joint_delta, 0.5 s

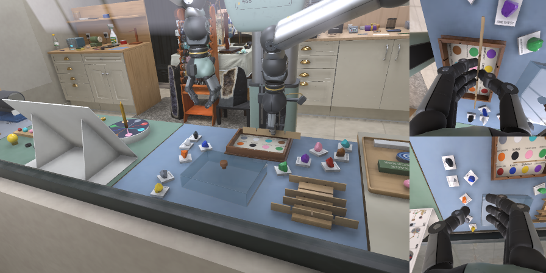R joints 108 30 -123 127 -62 -2 92, 399 -137 1009, 1 0 -100, 0 100 0, 30, tips 0 -24 145, 23 23 147, 0 23 147, -23 23 147. L joints 81 24 -115 118 -67 -15 2, 326 88 892, -11 -1 -99, 99 0 -11, 0, tips 0 8 144, 23 -7 146, 0 -7 146, -23 -7 146. Torso joints 858. Base. Camera 1168 245 1310, -80 -40 -45, -41 91 -9

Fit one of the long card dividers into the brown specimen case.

R435642476536483404392501t500500500i500500500m500500500r500500500 L450411497507488452603500t500488494i500508496m500508496r500508496 T499 B500500500
